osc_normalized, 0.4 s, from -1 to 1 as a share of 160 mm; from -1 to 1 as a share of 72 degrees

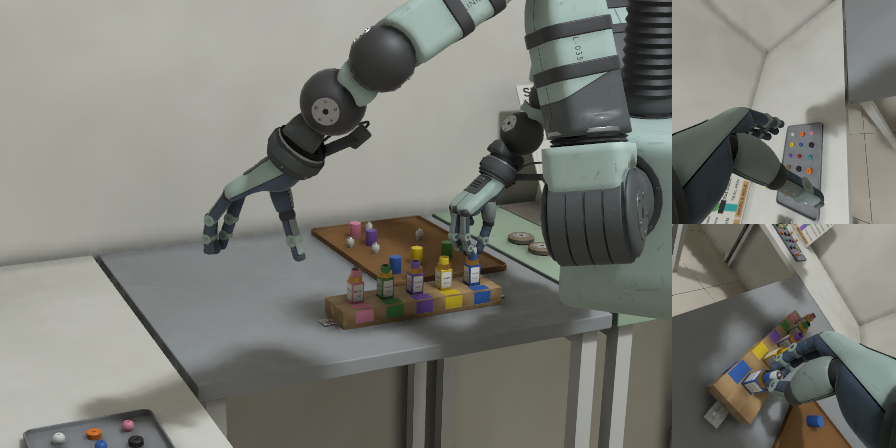R 340 -299 890, 0 -1 -100, 63 77 -1, 8, tips 12 29 104, 20 48 105, 6 50 105, -8 36 47. L 433 288 1053, 0 0 -100, -100 0 0, 81, tips 13 10 103, 18 -89 104, 3 -89 105, -11 -90 102. Base. Camera -109 1373 1444, 36 -89 -29, -92 -38 0

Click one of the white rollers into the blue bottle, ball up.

[-0.001, 0.000, 0.002, 0.000, 0.000, -0.003, 0.66, -0.001, -0.037, 0.004, 0.001, 0.028, 0.003, 0.000, 0.031, 0.004, 0.000, 0.000, 0.000, 0.000, 0.000, 0.000, 0.000, 0.000, 0.000, -1.00, 0.000, 0.000, 0.000, 0.000, 0.000, 0.000, 0.000, 0.000, 0.000, 0.000, 0.000, 0.000, 0.000, 0.000, 0.000]
